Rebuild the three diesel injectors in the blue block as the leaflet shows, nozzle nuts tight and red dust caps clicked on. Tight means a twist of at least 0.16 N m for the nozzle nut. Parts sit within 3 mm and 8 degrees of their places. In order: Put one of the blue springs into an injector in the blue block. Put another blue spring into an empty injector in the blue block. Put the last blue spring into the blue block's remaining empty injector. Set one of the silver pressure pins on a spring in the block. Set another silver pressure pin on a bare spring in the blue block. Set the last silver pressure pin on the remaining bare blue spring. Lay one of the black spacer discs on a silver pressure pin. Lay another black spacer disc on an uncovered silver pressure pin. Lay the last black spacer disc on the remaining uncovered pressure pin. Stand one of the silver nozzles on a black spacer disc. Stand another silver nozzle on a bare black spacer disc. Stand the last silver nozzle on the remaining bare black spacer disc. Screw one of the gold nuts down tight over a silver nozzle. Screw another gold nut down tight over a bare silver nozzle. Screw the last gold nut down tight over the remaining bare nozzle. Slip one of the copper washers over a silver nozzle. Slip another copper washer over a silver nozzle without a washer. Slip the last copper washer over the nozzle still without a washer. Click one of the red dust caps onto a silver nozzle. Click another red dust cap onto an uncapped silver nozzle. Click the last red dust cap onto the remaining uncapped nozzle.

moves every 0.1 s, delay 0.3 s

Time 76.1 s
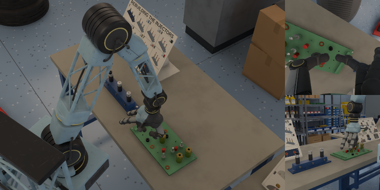C548 R508842498492600505416491553016t500479658i530624657m500518660r470624657e477668464

R500513500
R500507500
R500503500
hold
hold
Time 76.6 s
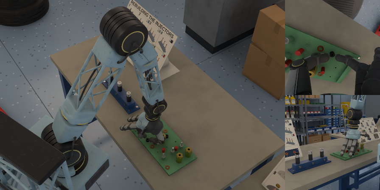C548 R508853498492600505416490553016t500479658i530624657m500518660r470624657e488674469

hold
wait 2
R499500500t500504500m500496500
Rt500505500m500495500
R499500499t500505500m500495500
Rt500504500m500494500
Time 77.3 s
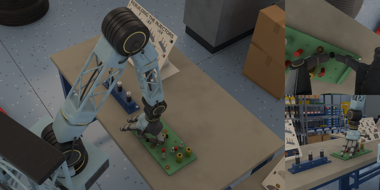C548 R508854498492600505416491553016t500479658i530624657m500518660r470624657e489675469

Rt500500499m500498499
Rt500501498i500496504m500495497r500496503
Ri500493506m500495496r500493506
Rt500503498i500493506m500494497r500492506
Ri500492506r500492506
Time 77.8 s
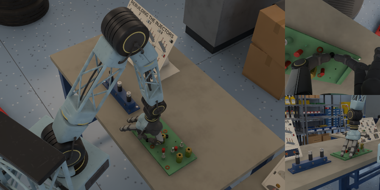C548 R508854498492600505416491553008t500482658i530624657m500514661r470624657e489675469

Ri500492506r500492506
Ri500492506r500492505
Ri500492505r500492505
R500498501t500504498i500494504m500493497r500492505
R500486501t500505498i500494503m500492496r500492505
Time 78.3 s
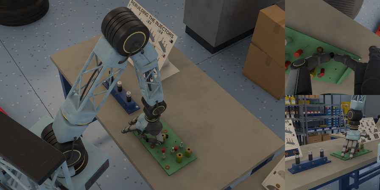C548 R508854498492600505416491553008t500482658i530613666m500514660r470612667e489675469

R499472502i500494503r500492505
R495457508500499500500i500494503r500493503
R491450518500498500500i500493503
R486452531500495500500i500494503r500497501
R480461540499492500500i500495502r500498501
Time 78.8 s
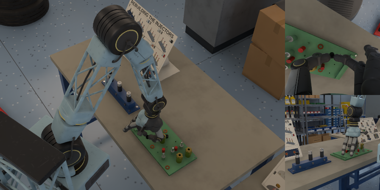C548 R508846498492600505416491553008t500482658i530602673m500513660r470600674e483671467

R477473548499491500500e473494509
R475482553500490500500
R473490555500490500500
R473496555500491500500
R472500556501491501500
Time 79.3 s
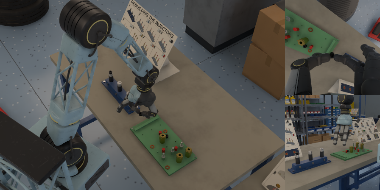C548 R498825517493600504410492543008t500482658i530595676m500513660r470595676e461662463

R472501556501490501500
R473501555501490500500
R474501554501491500500
R474501552501491500500
R477502546501492500500
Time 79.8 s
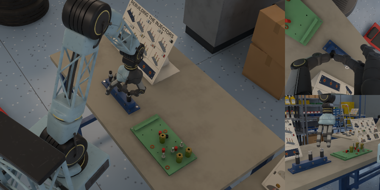C548 R485824544493600502404492528008t500482658i530595676m500513660r470595676e461665476

R483507534
R490512521
R496511509
R499507502
R500503499
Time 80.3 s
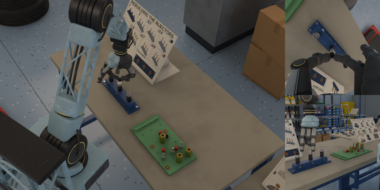C548 R472826570493600501401493515008t500482658i530595676m500513660r470595676e462671491

hold
hold
hold
hold
R500501500500500499500
R500504500500500497500
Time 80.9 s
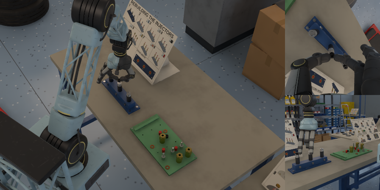C548 R472829571493600502401492515008t500482658i530595676m500513660r470595676e463673494

R500505500500500497500
R500504500500500498500
R501504500
R500505500
R500506500
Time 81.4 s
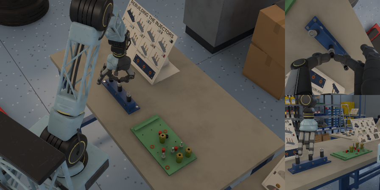C548 R472830571495600502401495515008t500482658i530595676m500513660r470595676e462673495

R500504500
R500500500
hold
hold
hold
hold
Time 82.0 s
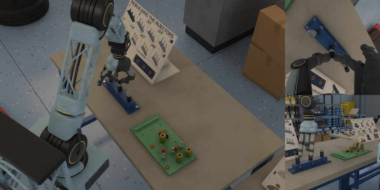C548 R472832571496600502401496515008t500482658i530595676m500514660r470595676e462674497

hold
R500500499
R500500499500501500500t500502499m500497499
R500500500500502500500t500499500m500500501
R500500500500502500500m500501500
R500500500500502500500t500499500
R501498499t500498500m500502500
R503486497500502500500t500497500m500503500
R507476492499504501500i500511494m500504500r500511494
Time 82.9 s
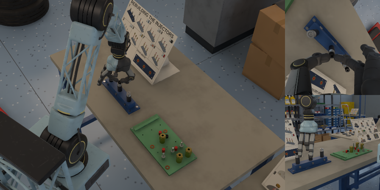C548 R472832571496600502402496517009t500481658i530595676m500514661r470595676e461674497

R521482476498511502500t500499500i500520489r500519489
R535496460496518503500i500520488r500520488
R543508451496522503500i500514491r500518488
R543511451496522504500i500511492
R542513451496522504500i500508494r500507494
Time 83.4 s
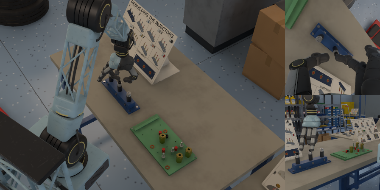C548 R476825566495600502403495525015t500479658i530605671m500518660r470604671e461670490

R543513451496522504500i500505496r500503497
R543513450497522504500i500502498
R542513451497522505500
R543513451497522505500i500501499r500501499
R542513451498522505500i500503497e526508488
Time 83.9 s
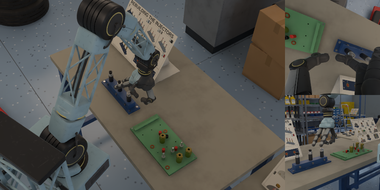C548 R500831538487599498424491565016t500479658i530624658m500518661r470623658e470670482

R540512453499520504500
R536511458499518504500
R529509466499512503500
R521506475499506501500
R512503486
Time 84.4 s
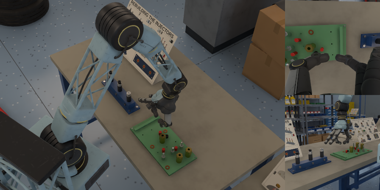C548 R520837515478598502453488587016t500479658i530623659m500518661r470625657e484674474

R506502494
R503501497
hold
hold
hold
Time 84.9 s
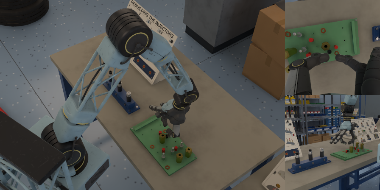C548 R530841504476597504464488592016t500479658i530622659m500518661r470625657e492677470

hold
R501511499500501500500
R502521499
R503526499
R502523500
R499517500
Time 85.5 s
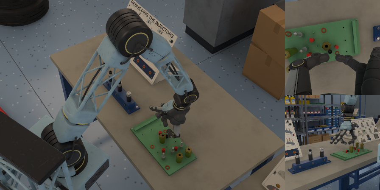C548 R530842503477597504464488592016t500479658i530622659m500518661r470625657e493677471

R500512500
R500507499
R500503500
hold
hold
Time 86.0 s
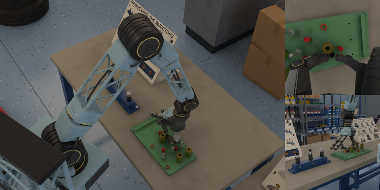C548 R531853503476597504464488593016t500479658i530622659m500518661r470625657e501684474

R500500500
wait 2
R499500500t500504500i500502498m500496500
R499501500t500505500m500494500
Rt500505500
Rt500504500i500503497m500494500
Rt500501499i500503498m500497498r500499501
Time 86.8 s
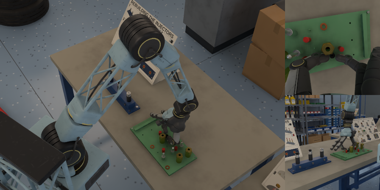C548 R531854503476597504464488593015t500480658i530622659m500518661r470625657e501684474

Rt500502497i500499501m500494496r500494505
Ri500495504r500493506
Ri500492506m500495497r500492506
Ri500492506r500492506
Ri500492506r500492506
